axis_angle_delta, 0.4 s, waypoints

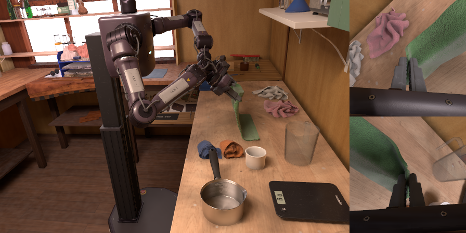R 535 -117 1081, 73 0 -68, 48 -71 52, 4. L 536 110 1081, 73 1 -69, -48 -71 -52, 4. Base. Camera 408 -1233 1514, -13 90 -42, 99 11 -7

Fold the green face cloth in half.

right position: -3.1 -0.1 -2.7; rotation: -0.15 0.99 -0.01 2.6; gripper: 0.2
left position: -3.1 0.1 -2.8; rotation: -0.08 1.00 -0.05 2.5; gripper: 0.2
base: 0.0 0.0 0.0
